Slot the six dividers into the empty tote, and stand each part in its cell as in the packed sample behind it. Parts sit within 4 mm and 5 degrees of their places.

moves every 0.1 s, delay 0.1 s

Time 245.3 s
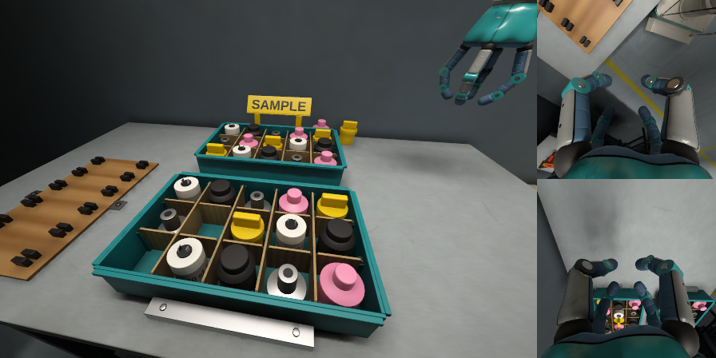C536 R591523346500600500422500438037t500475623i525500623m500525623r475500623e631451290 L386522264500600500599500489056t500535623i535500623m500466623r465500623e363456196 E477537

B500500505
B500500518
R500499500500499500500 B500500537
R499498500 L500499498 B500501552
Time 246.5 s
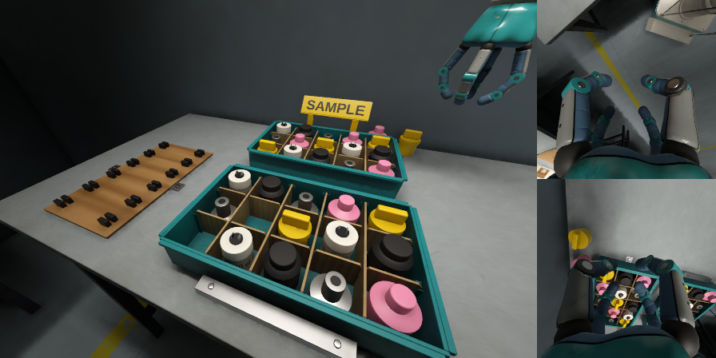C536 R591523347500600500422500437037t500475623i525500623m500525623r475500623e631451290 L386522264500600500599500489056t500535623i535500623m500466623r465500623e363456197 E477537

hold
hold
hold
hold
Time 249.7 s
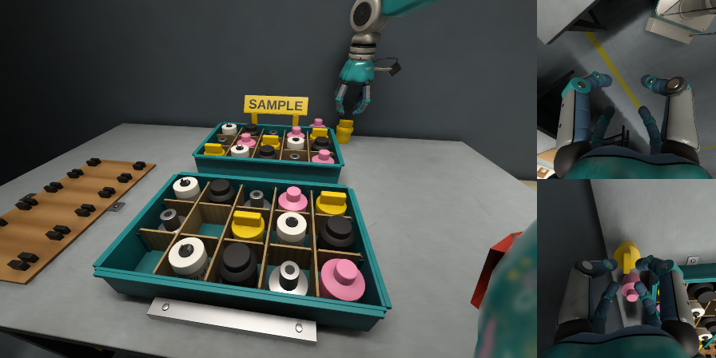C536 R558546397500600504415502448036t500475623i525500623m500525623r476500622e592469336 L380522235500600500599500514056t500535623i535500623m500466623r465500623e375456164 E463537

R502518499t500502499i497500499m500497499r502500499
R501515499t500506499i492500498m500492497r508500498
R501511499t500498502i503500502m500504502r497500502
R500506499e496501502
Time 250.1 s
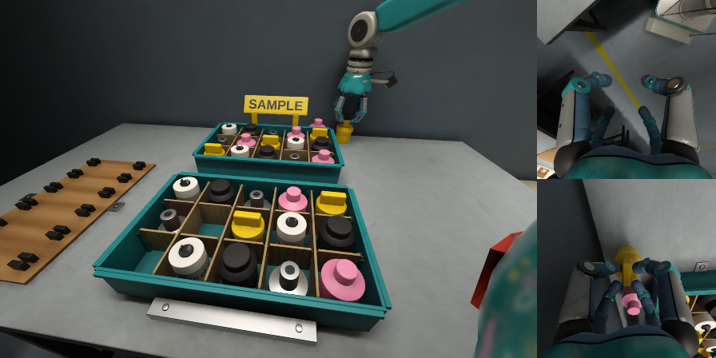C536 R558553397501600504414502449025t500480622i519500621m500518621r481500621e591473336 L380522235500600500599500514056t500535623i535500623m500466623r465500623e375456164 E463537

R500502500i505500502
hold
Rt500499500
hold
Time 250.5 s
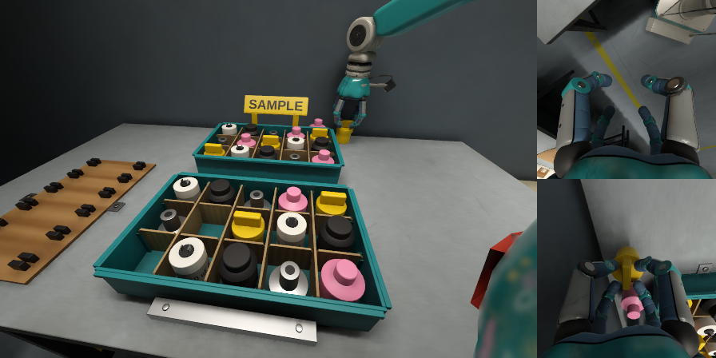C536 R558554397501600504414502449033t500477623i523500623m500523623r477500623e590472336 L380522235500600500599500514056t500535623i535500623m500466623r465500623e375456164 E463537

hold
hold
Rt500506500i495500500m500495500r504500500
hold
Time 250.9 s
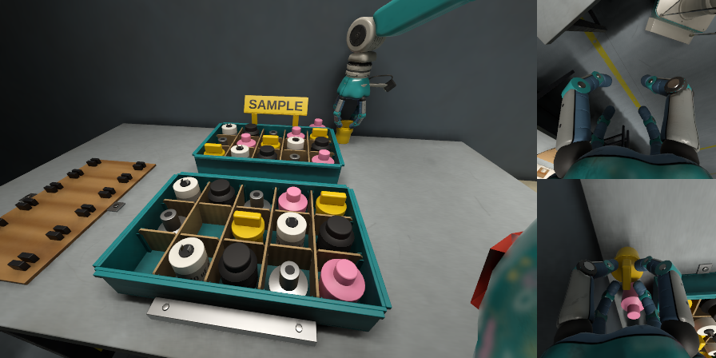C536 R558554397501600504414502449032t500477623i523500623m500522623r477500623e590472336 L380522235500600500599500514056t500535623i535500623m500466623r465500623e375456164 E463537

Rt500506500i495500500m500494500r504500500
Rt500506500i495500500m500494500r504500500
Rt500506500i495500500m500494500r504500500
Rt500506499i495500500m500494499r504500500
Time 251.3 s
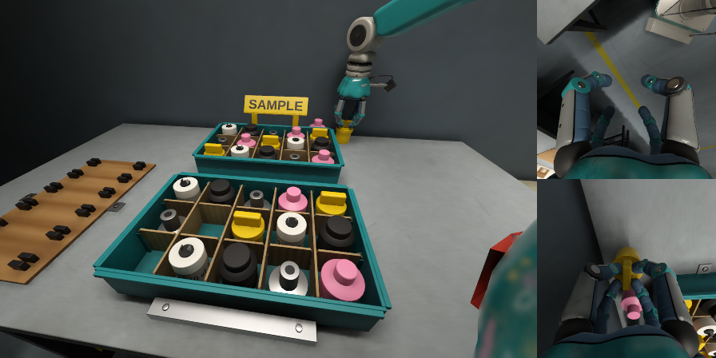C536 R558554397501600504414502449018t500485624i517500623m500516624r482500623e590472336 L380522235500600500599500514056t500535623i535500623m500466623r465500623e375456164 E463537

Rt500500499i500500499m500499499r505500500
Rt500505497i494500497m500493497r505500498
Rt500511495i486500493m500486493r512500494
Rt500515492i480500489m500479488r518500489
R500493499t500515492i480500489m500479488
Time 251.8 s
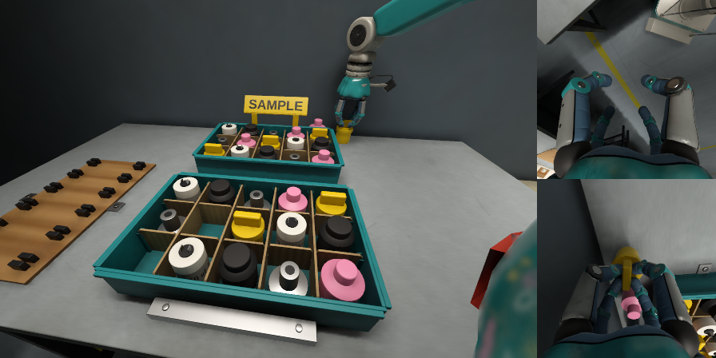C536 R558554397501600504414502449015t500486623i516500623m500514623r485500623e590472336 L380522235500600500599500514056t500535623i535500623m500466623r465500623e375456164 E463537

R500482499
R499467498r516500491
R496453496
R486452485
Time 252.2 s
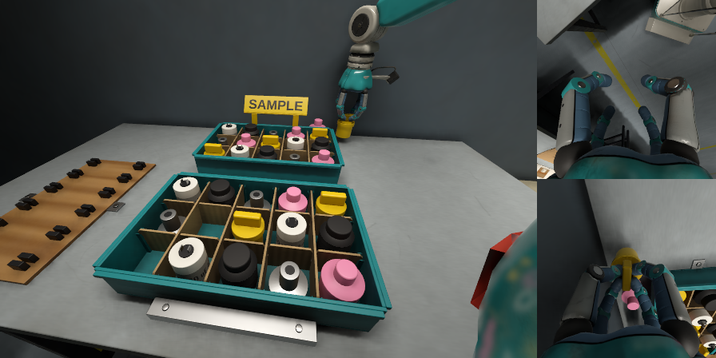C536 R558545396501600504414502449014t500487623i515500623m500514623r485500622e593466335 L380522235500600500599500514056t500535623i535500623m500466623r465500623e375456164 E463537

R471465468
R460479456500499500500
R456488452e501489498
R455494451499498500500e493491502
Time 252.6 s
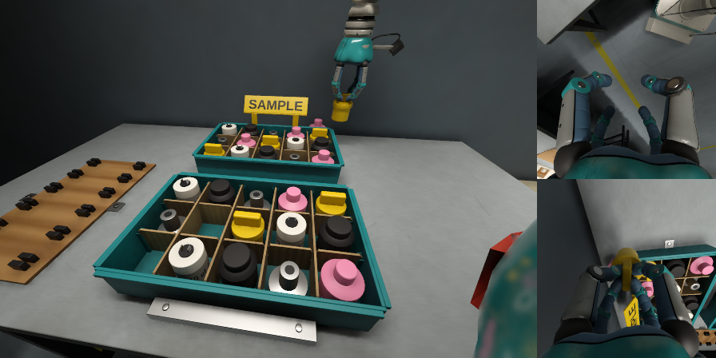C536 R545532382501600504414503448014t500487623i515500623m500514623r485500622e596459333 L380522235500600500599500514056t500535623i535500623m500466623r465500623e375456164 E463537

R455498450
R455499450500498501500
R455498451500498501500
R455498451
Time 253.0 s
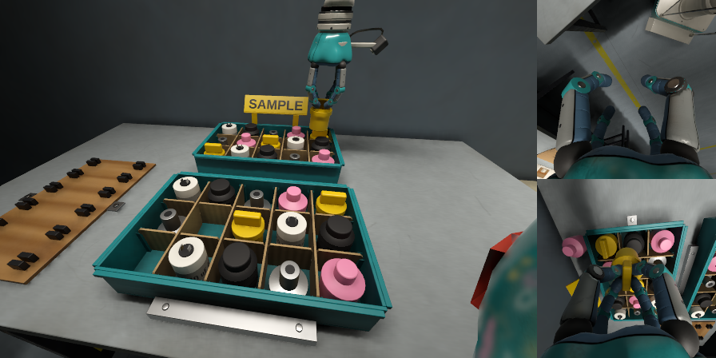C536 R525531361500600504416502446014t500487623i515500623m500514623r485500622e589459336 L380522235500600500599500514056t500535623i535500623m500466623r465500623e375456164 E463537

R455499451499499500500
R455499450500498500500e461504511
R454498450500498500500e454503510
R455498450
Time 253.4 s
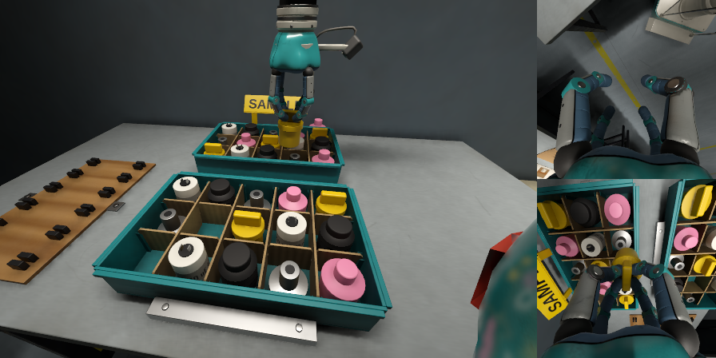C536 R506530339500600504417503444014t500487623i515500623m500514623r485500622e573460340 L380521235500600500599500514056t500535623i535500623m500466623r465500623e375456163 E463537

R455498451500499501500
R455499451500498501500
R455498450
R455498450499498500500m501480489
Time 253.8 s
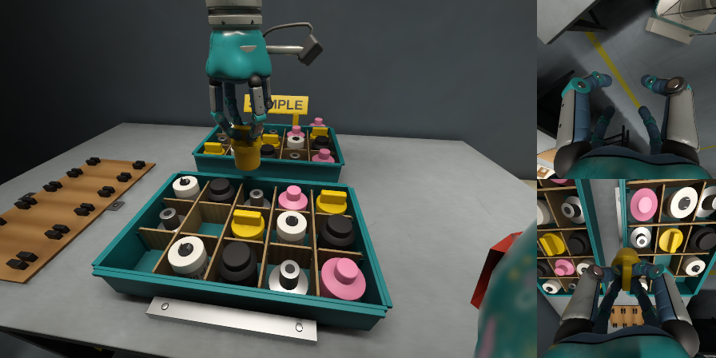C536 R486530318500600504419502442013t500487623i515500623m500514623r485500622e549464341 L380521235500600500599500514056t500535623i535500623m500466623r465500623e375456163 E463537

R456499451m501480489e440504485
R459501454500498501500m501480489e444503481
R463502458m501480489e451503479
R470505466m501480489e461507480
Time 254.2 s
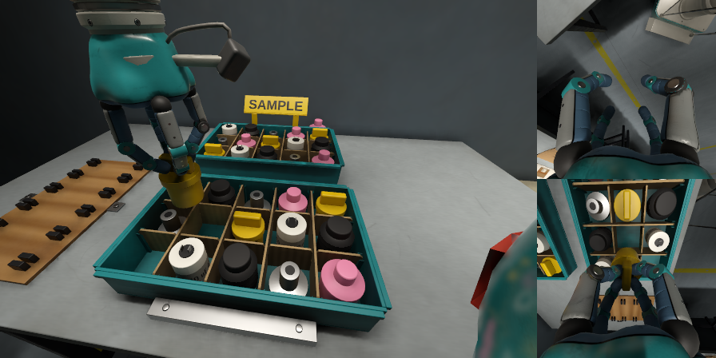C536 R467532298500600504420502440013t500487623i515500623m500514623r485500622e525466333 L380522235500600500599500514056t500535623i535500623m500466623r465500623e375456164 E463537

R477506474m502480489
R486506484m502480489
R494505492m502480489
R499503497m502480489
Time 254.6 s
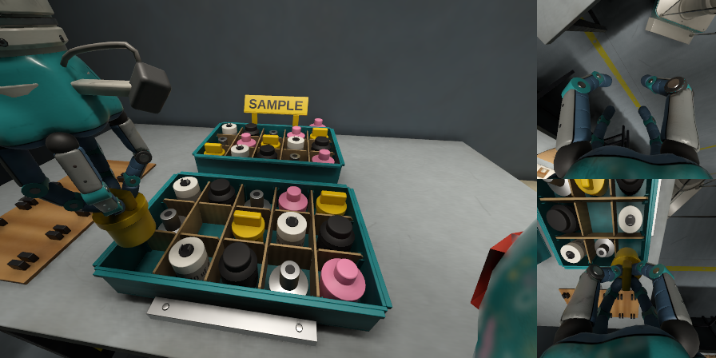C536 R458534288500600504420502440013t500487623i515500623m500514623r485500622e516468328 L380522235500600500599500514056t500535623i535500623m500466623r465500623e375456164 E463537

Rm502480489
Rm502480489
Rm502480488
Rt500513493m502480488
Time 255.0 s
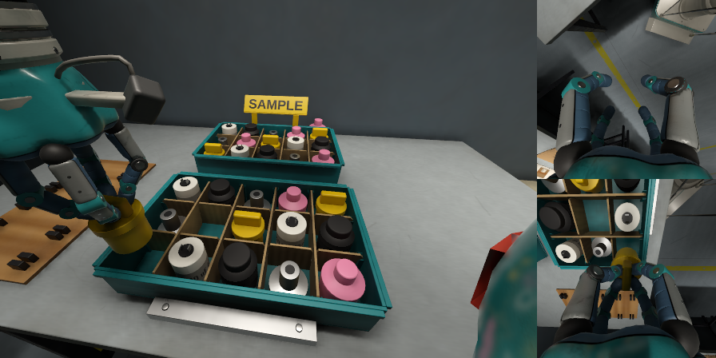C536 R458535288499600504420502440013t500487623i515500623m500514623r485500622e516469328 L380522235500600500599500514056t500535623i535500623m500466623r465500623e375456164 E463537

Rm502480488
Rm502480489
Rm502480489
Rm502480489
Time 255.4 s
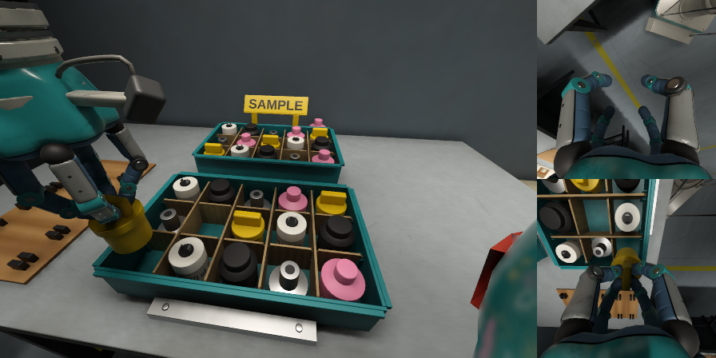C536 R458535288499600504420502440013t500487623i515500623m500514623r485500622e516469328 L380522235500600500599500514056t500535623i535500623m500466623r465500623e375456164 E463537

R500503500499498499500m502480488
R500512500498495499500m502480488
R501521499498495499500m502480488
R501528499m502480488
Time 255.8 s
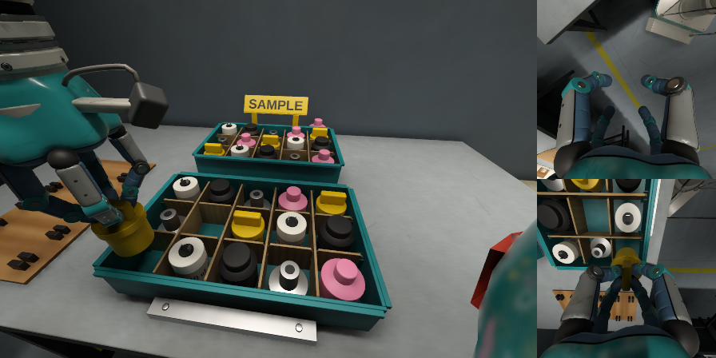C536 R458539288501600502423502436013t500487623i515500623m500514623r485500622e516472328 L380522235500600500599500514056t500535623i535500623m500466623r465500623e375456164 E463537

R501529499m502480488r516499491
R500525499i481499490m502480488r516499491
R500518499i481499490m502480488r516499491
R501509500i481499490m502480488r516499491
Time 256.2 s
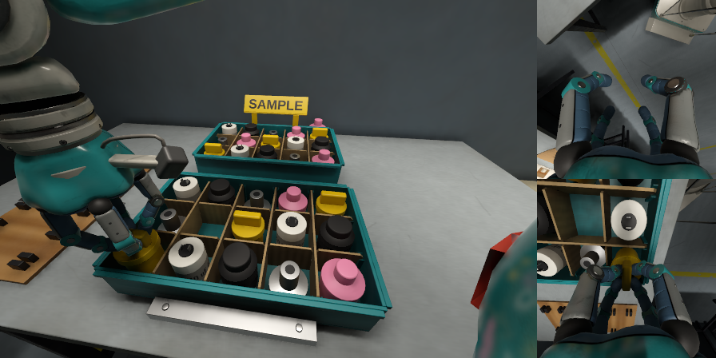C536 R458551288501600501424502435013t500487623i515500623m500514623r485500622e515479326 L380522235500600500599500514056t500535623i535500623m500466623r465500623e375456164 E463537

R501502500i481499489m503480488r516499491
Ri481499489m503480488r516499491
R500499499i481499489m503480488r516499491
Ri481499489m503480488r516499491
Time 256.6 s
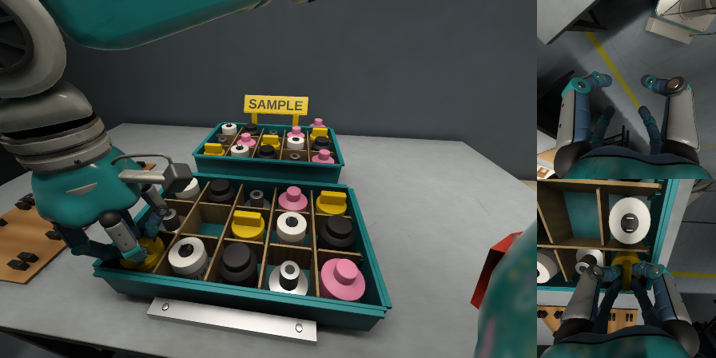C536 R458553288501600501424501435013t500487623i515500623m500514623r485500622e515480326 L380522235500600500599500514056t500535623i535500623m500466623r465500623e375456164 E463537

Ri481499489m503480488r516499491
Ri481499489m503480488r516499491
Rt501513493i481499489m503480488r516499491
Rt501513493i481499489m503480488r516499491
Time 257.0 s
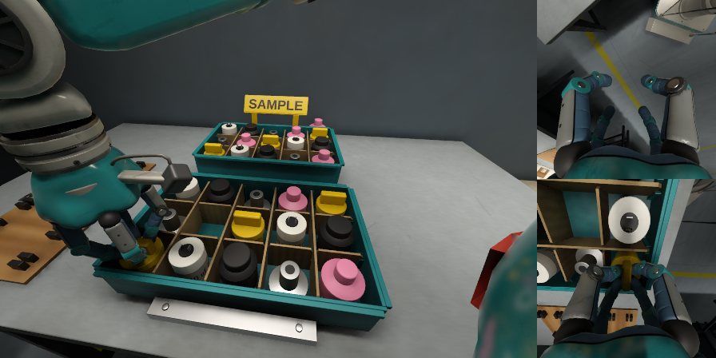C536 R458553288501600501424501435013t500487623i515500623m500514623r485500622e515480326 L380522235500600500599500514056t500535623i535500623m500466623r465500623e375456164 E463537

Rt501513493i481499489m503480488r516499491
Rt500507497i490500495m502490495r508500496
Rt500501500i499500500m500499500r501500500
R500500499t500499500i501500500m500501500r499500500
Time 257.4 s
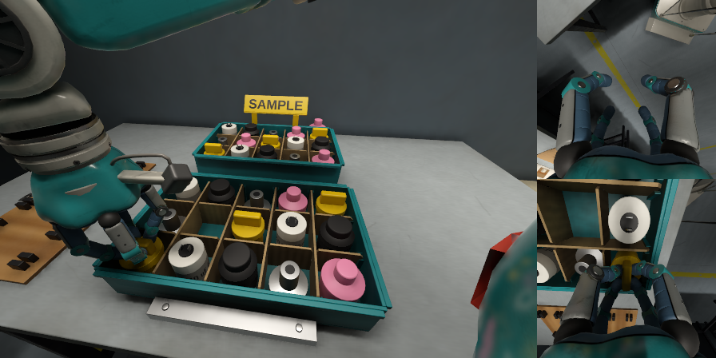C536 R458553288501600501424501435014t500486623i515500623m500514623r485500622e515480326 L380522235500600500599500514056t500535623i535500623m500466623r465500623e375456164 E463537

R500501499t500497500i502500500m500502500r498500500
Rt500496499i503500499m500503499r497500499
R501499500t500494499i505500499m500506499r495500499
Rt500495499i505500500m500506499r494500500
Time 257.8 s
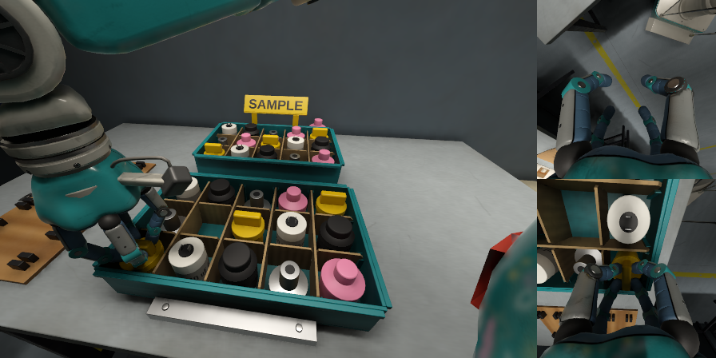C536 R458553288501600501424501435022t500482623i518500623m500517623r482500622e515480326 L380522235500600500599500514056t500535623i535500623m500466623r465500623e375456164 E463537

Rt500497500i502500500m500504500r496500501
Rm500501500r499500501
R501492501t500496501i504500501m500504501r496500501
R503480503
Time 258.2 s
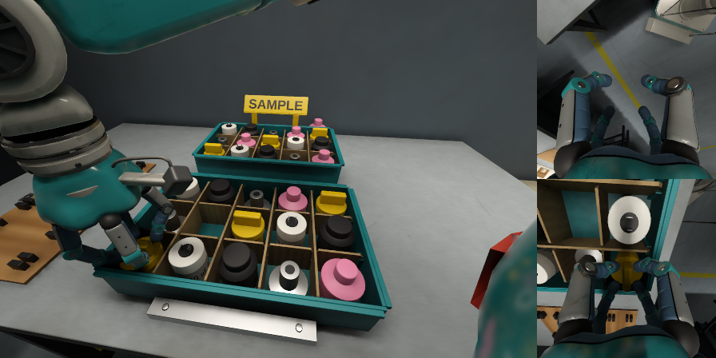C536 R458553288501600501424502435030t500478623i521500623m500522623r478500623e515480326 L380522235500600500599500514056t500535623i535500623m500466623r465500623e375456164 E463537

R511472513500501500500m500504500
R522471530501503500500i502500500m500502500e530476521
R532475544500505500500
R537481551500507500500
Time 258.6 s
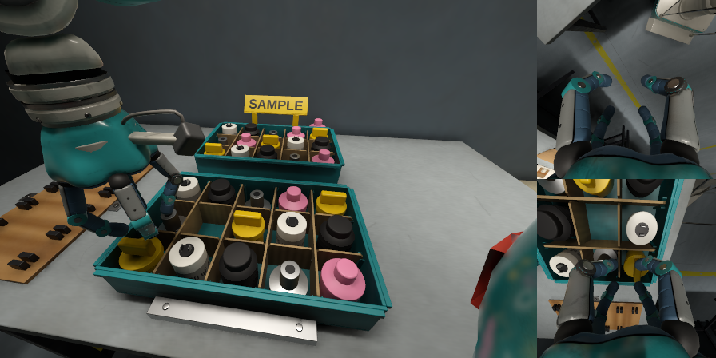C536 R463544294501600502422502437037t500475624i525500623m500525623r474500623e522473331 L380522235500600500599500514056t500535623i535500623m500466623r465500623e375456164 E463537

R540487553500509500500
R540490554501509500500
R540492554501509500500
R540492554501509500500e551490506
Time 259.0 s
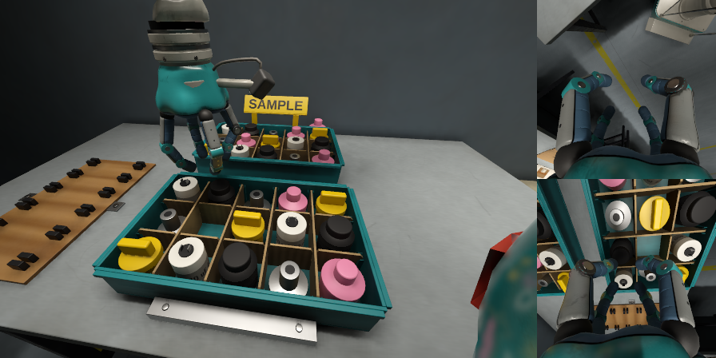C536 R481537320500600502415501448037t500475624i526500623m500525623r474500623e551467341 L380522235500600500599500514056t500535623i535500623m500466623r465500623e375456164 E463537

R540492554500510500500e547488501
R539492554500510500500
R540492553501509500500
R540490554501509500500
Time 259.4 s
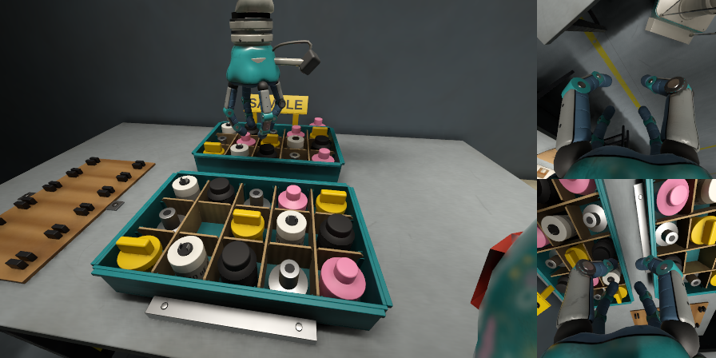C536 R498533344500600502408501461037t500475624i526500623m500525623r474500623e570462341 L380521235500600500599500514056t500535623i535500623m500466623r465500623e375456163 E463537

R540492554501509500500
R539492553501509500500e522494495
R539492553501509500500
R540493554500509500500
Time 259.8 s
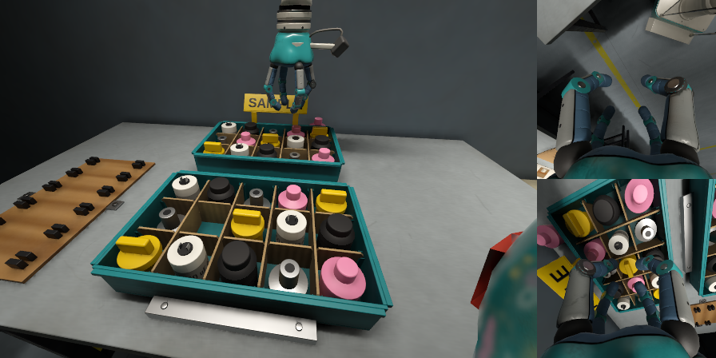C536 R515531368500600503404501474037t500475624i526500623m500525623r474500623e581461339 L380521235500600500599500514056t500535623i535500623m500466623r465500623e375456164 E463537

R540495554500509500500
R540497554501508500500
R534507545501506500500
R525521533
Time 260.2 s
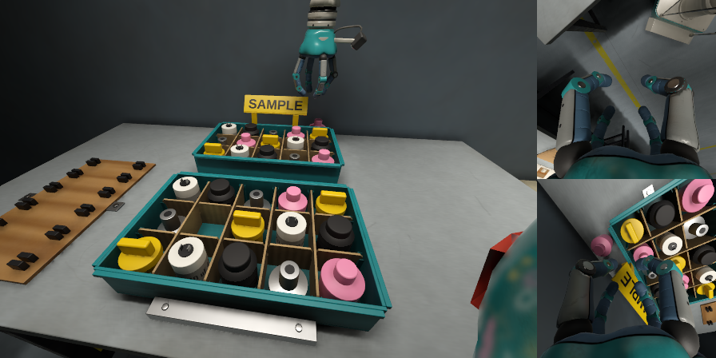C536 R532530391500600503401500486037t500475624i526500623m500525623r474500623e582464339 L380522235500600500599500514056t500535623i535500623m500466623r465500623e375456164 E463537

R515530519e490515504
R506530507
R501522501
R500513499
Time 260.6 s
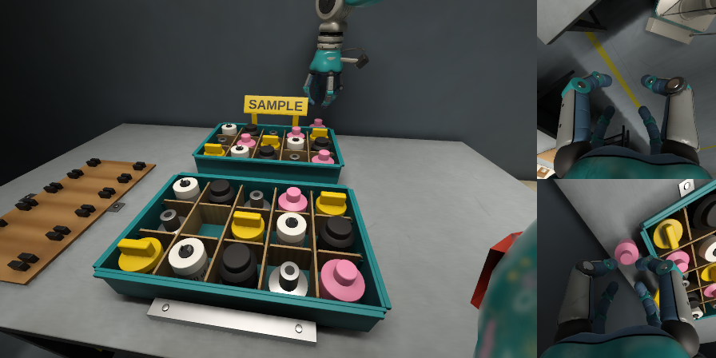C536 R537542398500600503401501487037t500475624i526500623m500525623r474500623e578471340 L380522235500600500599500514056t500535623i535500623m500466623r465500623e375456164 E463537

R500504499
R500501498
hold
hold
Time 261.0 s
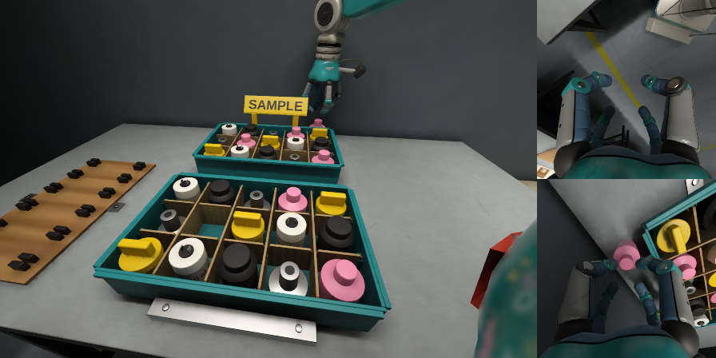C536 R537545399500600504401500488037t500475624i526500623m500525623r474500623e578471340 L380522235500600500599500514056t500535623i535500623m500466623r465500623e375456164 E463537

hold
Rm500501500
hold
hold
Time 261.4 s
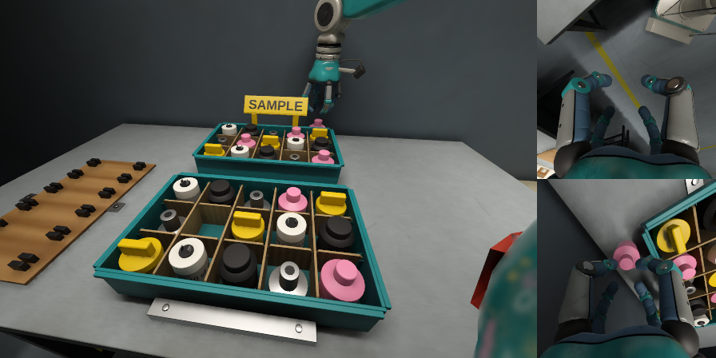C536 R537545398500600504401500488037t500475624i526500623m500526623r474500623e578471340 L380522235500600500599500514056t500535623i535500623m500466623r465500623e375456164 E463537

R501508499t500501500i499500500m500499500r502500500
R501517499m500498500
R501519499
R500516500i499500500
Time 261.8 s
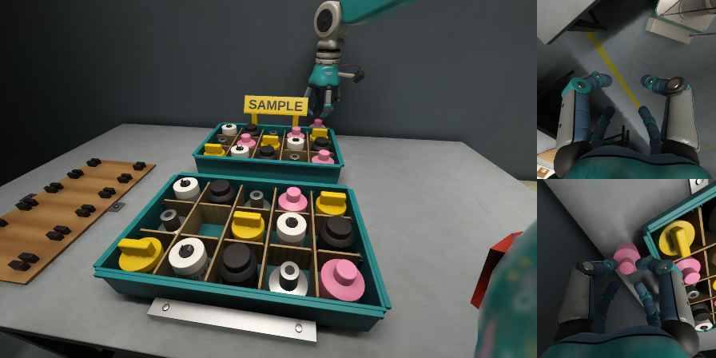C536 R537550399500600503401500487036t500476624i525500623m500525623r475500623e577475340 L380522235500600500599500514056t500535623i535500623m500466623r465500623e375456164 E463537

R500511499
R500507499
hold
hold
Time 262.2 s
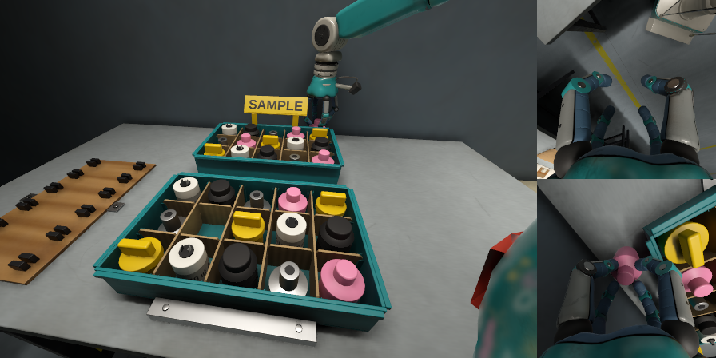C536 R537555399500600504401501487035t500476624i524500623m500524623r476500623e576477340 L380522235500600500599500514056t500535623i535500623m500466623r465500623e375456164 E463537

hold
hold
Rt500505500i496500500m500496500r505500500
Rt500506500i495500500m500495500
